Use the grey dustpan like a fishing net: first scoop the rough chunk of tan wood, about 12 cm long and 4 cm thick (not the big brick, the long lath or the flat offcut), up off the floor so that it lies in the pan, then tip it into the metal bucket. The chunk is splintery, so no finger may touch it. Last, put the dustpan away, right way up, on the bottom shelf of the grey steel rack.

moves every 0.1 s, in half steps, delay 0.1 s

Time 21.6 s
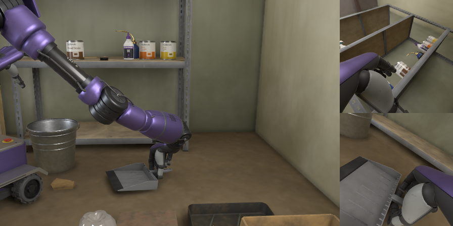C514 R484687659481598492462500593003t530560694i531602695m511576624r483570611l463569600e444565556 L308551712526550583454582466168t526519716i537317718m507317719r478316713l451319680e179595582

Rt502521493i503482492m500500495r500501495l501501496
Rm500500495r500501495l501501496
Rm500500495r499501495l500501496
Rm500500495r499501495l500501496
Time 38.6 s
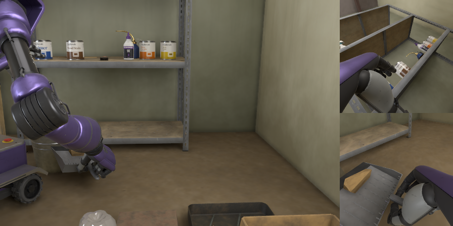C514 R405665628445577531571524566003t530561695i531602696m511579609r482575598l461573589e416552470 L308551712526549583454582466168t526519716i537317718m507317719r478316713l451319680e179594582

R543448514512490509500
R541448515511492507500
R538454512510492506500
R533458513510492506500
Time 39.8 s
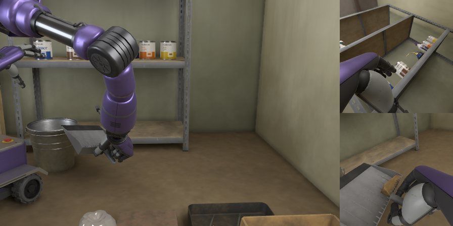C514 R420646635434567534560519578003t530561695i531603696m511579609r482575598l461573589e461511494 L308551712526550583454582466168t526519716i537317718m507317719r478316713l451319680e179594582

R512480500
R506480499503498501500
R500486500
hold
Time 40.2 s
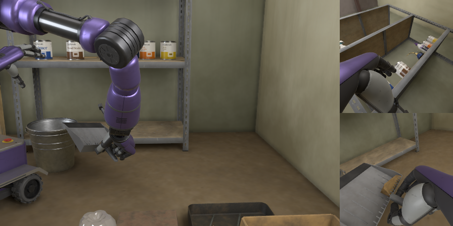C514 R423643636433566534558518579003t530561695i531603696m511579609r482575598l461573589e465505500 L308551712526550583454582466168t526519716i537317718m507317719r478316713l451319680e179594582

hold
R496494500503500501500
hold
hold
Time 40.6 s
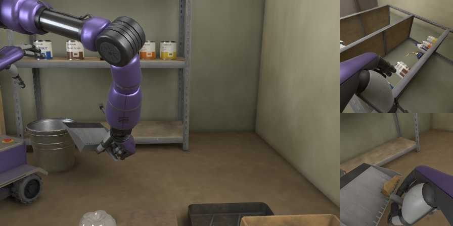C514 R423643636433566533558518580003t530561695i531603696m511579609r482575598l461573589e466504500 L308551712526550583454582466168t526519716i537317718m507317719r478316713l451319680e179594582

R489492502500498500500
R483486510501496497500
R471476522501492495500t500521491
R465468530499488491500
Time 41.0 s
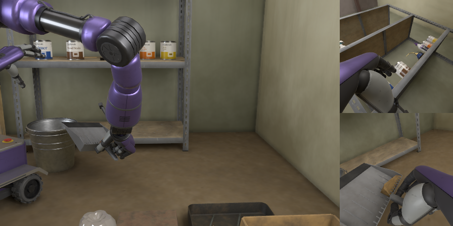C514 R422643636433566532557518580003t530561695i531603696m511579609r482575598l461573589e466504501 L308551712526550583454582466168t526519716i537317718m507317719r478316713l451319680e179594582

R461456544499484487500e492534502
R454446548500482484500e492536502
R451438550501478483500e499532517
R460430554504478479500e503528528
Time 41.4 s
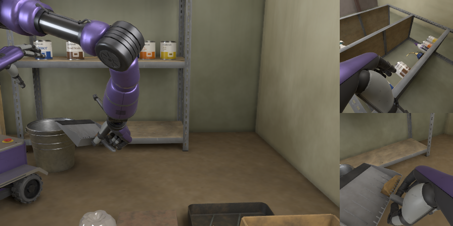C514 R414635645436574522548516586003t530561695i531603696m511579609r482575598l461573589e465508501 L308551712526550583454582466168t526519716i537317718m507317719r478316713l451319680e179594582

R458432546503476482500
R465432547506478483500
R467440546507478484500
R465446547507480484500
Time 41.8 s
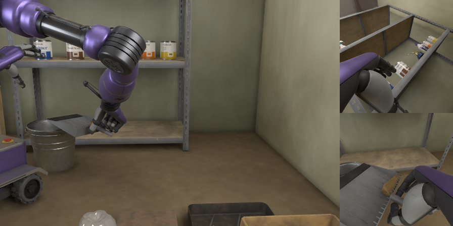C514 R408624655445583513537510593003t530561695i531603696m511579609r482575598l461573589e466512506 L308551712526550583454582466168t526519716i537317718m507317719r478316713l451319680e179595582

R469456542509482488500
R475464536509486492500
R480476526508490498500
R487486517506494499500
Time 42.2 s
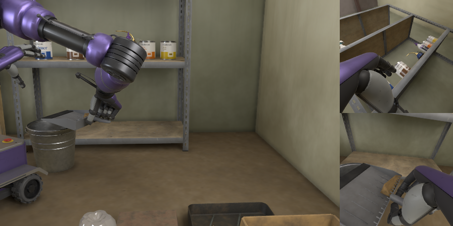C514 R402613665456590508522503597003t530561695i531603696m511579609r482575598l461573589e466519513 L308551712526550583454582466168t526519716i537317718m507317719r478316713l451319680e179595582

R495492508
Rt499521491i504481491
hold
hold
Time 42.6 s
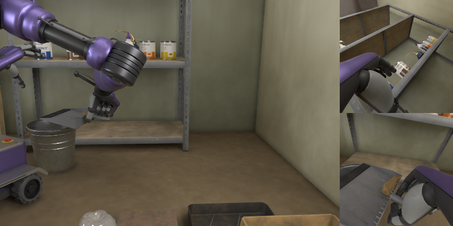C514 R400612667458590508519500598003t530561695i531603697m511579609r482575598l461573589e466522515 L308551712526550583454582466168t526519716i537317718m507317719r478316713l451319680e179595582

R496490500501500497500
R490482503498500492500
R481470507495502484500
R473462509494500474500
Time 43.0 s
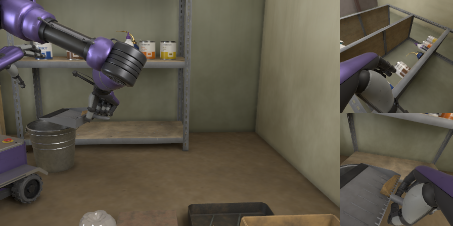C514 R400611668459591508519500598003t530561695i532603697m511579609r482575598l461573589e466523515 L308551712526550583454582466168t526519716i537318718m507317719r478316713l451319680e179595582

R465454512493500469500
R462452514490500468500
R463456513490498471500
R469458511491496473500
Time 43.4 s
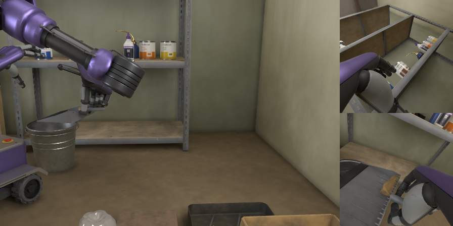C514 R396604670479598504522500598003t530561695i532603697m511579609r482575598l461573589e463536527 L308551712525550583454582465168t526519716i537318718m507317719r478316713l451319680e179595582

R478462506491496477500
R484464505492496479500
R486466504492498479500
R485466502490498480500e481520600
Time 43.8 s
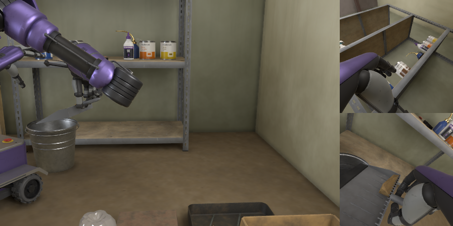C514 R392596671500600499522501597003t529561695i532603697m511579609r482575598l461573589e459546546 L308551712525550583454582465168t526519716i537317718m507317719r478316713l451319680e179595582

R483468503491498482500e480516598
R484470505492498484500e477514591
R486478504493498488500e479510571
R489484502495498491500
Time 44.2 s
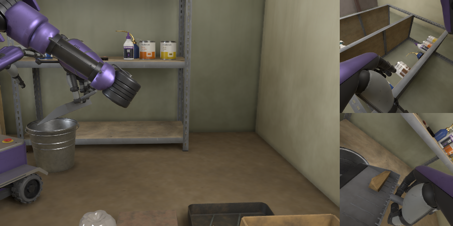C514 R389589672517598494523502597003t529561695i532603697m511579609r482575598l461573589e456551565 L308551712525550583454582465168t526519716i537318718m507317719r478316713l451319680e179595582

hold
hold
hold
hold
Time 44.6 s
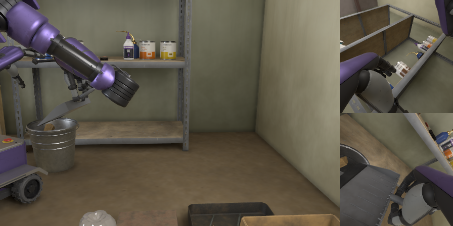C514 R389587672522597492522503597003t529561695i532603697m511579609r482575598l461573589e454551571 L308551712526550583454582465168t526519716i537317718m507317719r478316713l451319680e179595582

R499496498499500503500
hold
hold
hold
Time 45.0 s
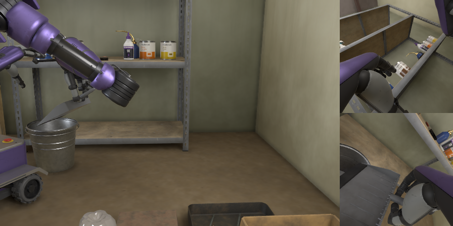C514 R389587672521597491522504597003t529561695i532603697m511579609r482575598l461573589e454551571 L308551712526550583454582466168t526519716i537317718m507317719r478316713l451319680e179595582

R501498509501502502500
R504502519502504503500
R508508537502508508500
R513512553505514513500
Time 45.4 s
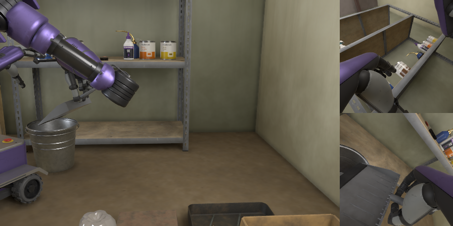C514 R389588674520597491524504597003t529561695i532603697m511579609r482575598l461573589e453552572 L308551712526550583454582465168t526519716i537318718m507317719r478316713l451319680e179595582

R516516570508518516500
R520520584510520517500e479520515
R520524593513522518500e476522519
R522524596517524518500e473526516
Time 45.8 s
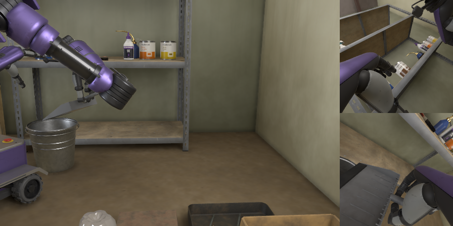C514 R392592689509599491535505593003t529561695i532603697m511579609r482575598l461573589e450555576 L308551712526550583454582465168t526519716i537317718m507317719r478316713l451319680e179595582

R521526594520524518500e468530510
R522528592521524515500e467532508
R521534590523524514500e465536507
R520538588524524516500e461538505
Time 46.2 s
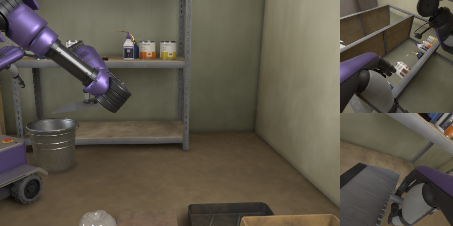C514 R396599710494600498551505586003t529561695i532603697m511579609r482575598l461573589e444560582 L308551712526550583454582465168t526519716i537317718m507317719r478316713l451319680e179595582

R520542584524522513500e459538501
R516544581524520513500e459538501
R512552574523518512500e456540501
R509560569522518510500e454540502
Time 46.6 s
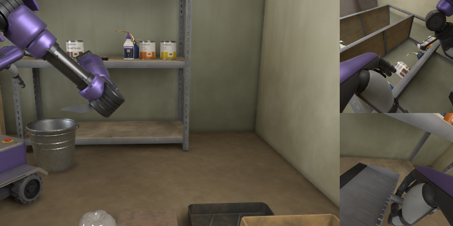C514 R399608728484598508562503579003t529561695i532603697m511579609r482575598l461573589e436566586 L308551712526550583454582465168t526519716i537317718m507317719r478316713l451319680e179594582

R503564568520514507500e451538508
R499570568518512503500t502520491e447536517
R492570565514510503500e445530526
R489568563510508501500e443526537
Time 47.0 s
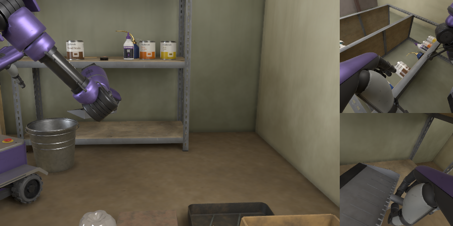C514 R400624747478595519570502572003t529561695i532603697m511579609r482575598l461573589e427572591 L308551712526550583453581465168t526519716i537317718m507317719r478316713l451319680e179595582

R486566567507508496500e440518552
R484566570504508495500e434510565
R482558571503508493500e430504574
R483550569500506493500e431496576
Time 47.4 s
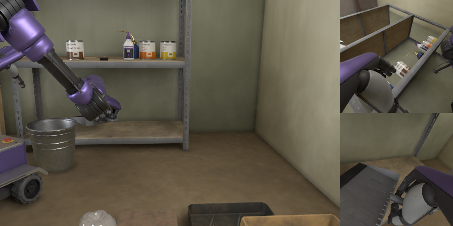C514 R397641762478595520572503569003t529561695i532603697m511579609r482575598l461573589e416574603 L308551712525550583453581465168t526519716i537318718m507317719r478316713l451319680e179594582

R483542561500506493500e435492571
R488532549503508493500e444492562
R492518533506506494500
R493508520
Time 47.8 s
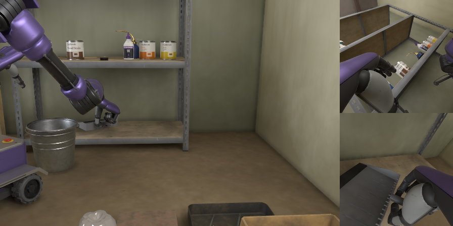C514 R395652776481597515575504567003t529561695i532603697m511579609r482575598l461573589e404570619 L308551712525550583454582465168t526519716i537317718m507317719r478316713l451319680e179594582

R496500509505502497500
hold
hold
hold
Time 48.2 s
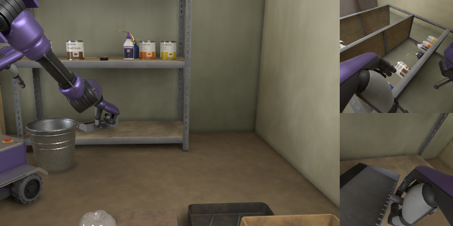C514 R394654779483597516575502566003t529561695i532603697m511579609r482575598l461573589e401570622 L308551712526550583454582465168t526519716i537317718m507317719r478316713l451319680e179594582

hold
hold
R502494499503500501500
R502492499
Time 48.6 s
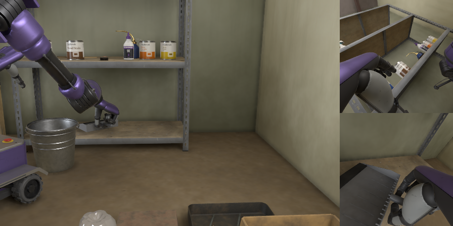C514 R394654779484597517575501566003t529561695i532603697m511579609r482575598l461573589e401570621 L308551712526550583454582466168t526519716i537317718m507317719r478316713l451319680e179594582

hold
hold
hold
R497500502
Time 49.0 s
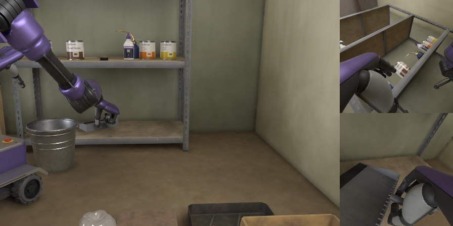C514 R394654779484597518576501566003t529561695i532603697m511579609r482575598l461573589e402570621 L308551712526550583454582466168t526519716i537317718m507317719r478316713l451319680e179594582

R491506505
R489516509502500499500
R490520511
R491520508502500499500
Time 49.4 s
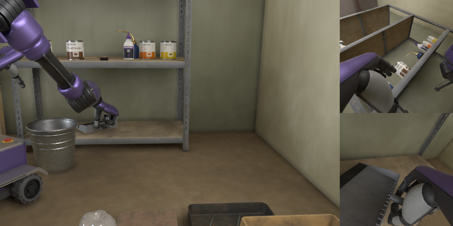C514 R393657780484597517575501566003t529561695i532603697m511579609r482575598l461573589e399570623 L308551712526550583454582465168t526519716i537317718m507317719r478316713l451319680e179594582

R493514504
R498508501
R502504499502502499500
hold
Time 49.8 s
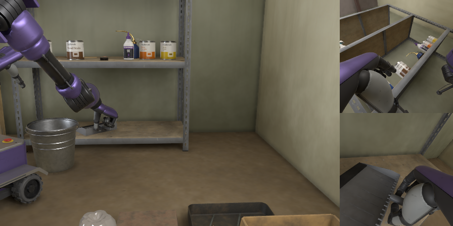C514 R392661781485597517575501566003t529561695i532603697m511579609r482575598l461573589e396570625 L308551712526550583454582465168t526519716i537317718m507317719r478316713l451319680e179594582

hold
hold
R500498500500500500500t502515494i502485493
Rt500505498i500495498
R499498498499500498500t500499500i500501500l500500501
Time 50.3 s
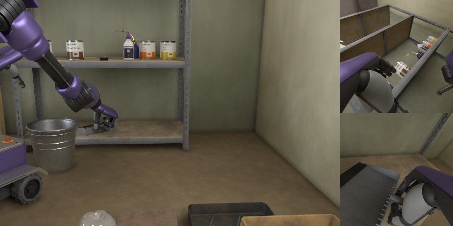C514 R392661781486598517576500566003t529561695i532603697m511579609r482575598l461573589e396570625 L308551712526550583454582466168t526519716i537317718m507317719r478316713l451319680e179594582

Rt500498500i500502500l500500501
R499498498499500498500t500497500i500503500l501500500
R500496500497500499500t500496500i500504500l501500500
R500488500t499488501i498513500m500498509r500496505l501497506
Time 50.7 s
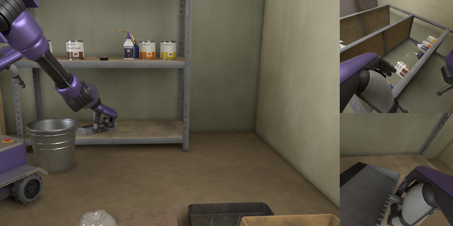C514 R392661781487598516576500565007t529558695i531605697m511579609r482575598l461573589e395570626 L308551712526550583454582465168t526519716i537317718m507317719r478316713l451319680e179594582

R499480498499500498500i498511501m500499510r500494507l501498506
R500466496m499501512r500499509l502497510
R500456493501500502500t500495502i498505505m499500510r500499506l501500506e514494501
R507454477t499495511i497513520m500499509l500501505
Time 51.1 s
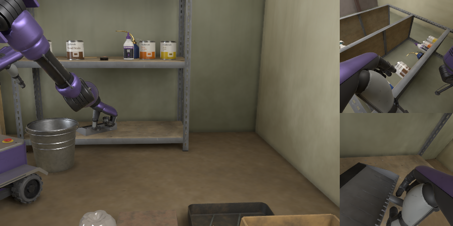C514 R392658781488598515576500565024t528547696i529617698m511577620r483571605l462570596e396570626 L308551712526550583454582465168t526519716i537318718m507317719r478316713l451319680e179594582

R517462455t498484521m500498506r500500504l500500503
R524480432t498483518r500500504
R532494413t499489509i500505503l501499502
R536502404t500495502r500500504e551522421
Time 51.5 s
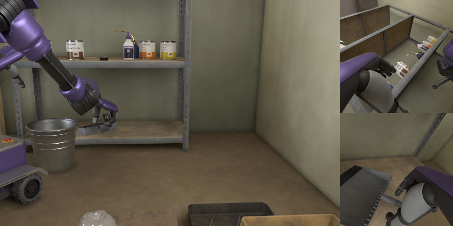C514 R395649772488598517576498565046t526531716i526631718m511576629r483571611l462570602e405573616 L308551712526550583454582466168t526519716i537317718m507317719r478316713l451319680e179595582

R536502404t499496499m500501501r500500503l501499501e552516420
R536502404t500500499l501499501e546510421
R536502401495498503500l501499501e542506422
R536502404r500500501e542502422
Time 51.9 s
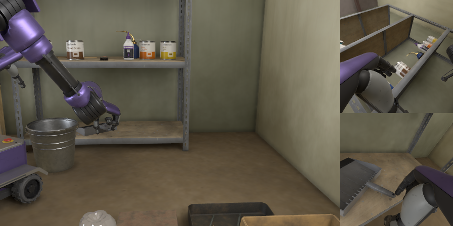C514 R402649751488598518576498565053t526526718i526635719m511576630r483571615l462569603e416578595 L308551712526550583454582466168t526519716i537318718m507317719r478316713l451319680e179595582

R532502409e538500431
R523504430e527498451
R517500457
R509500480
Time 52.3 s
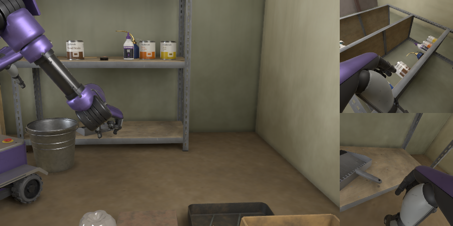C514 R409649732487597518576498565051t526528718i526635719m511577630r483571616l463569604e425578577 L308551712526550583454582466168t526519716i537317718m507317719r478316713l451319680e179595582

R503500493
hold
hold
hold
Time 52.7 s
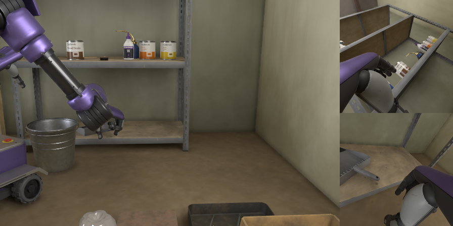C514 R410650730486598516576500565051t526528718i526635719m511577630r483571616l463569604e426578575 L308551712526550583454582466168t526519716i537317718m507317719r478316713l451319680e179594582

hold
hold
hold
hold
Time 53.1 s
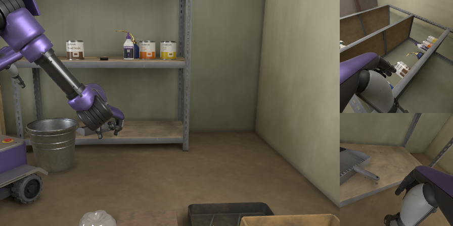C514 R410650729486598516576500565051t526528718i526635719m511577630r483571616l463569604e426578576 L308551712526550583454582466168t526519716i537317718m507317719r478316713l451319680e179594582

hold
hold
hold
hold
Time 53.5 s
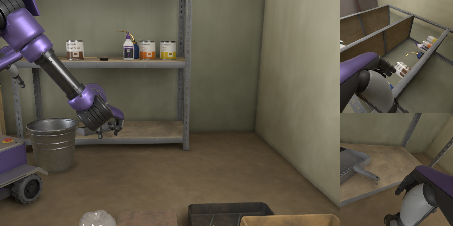C514 R410650729486598516576500565051t526528718i526635719m511577630r483571616l463569604e426578576 L308551712526550583454582466168t526519716i537317718m507317719r478316713l451319680e179594582

done
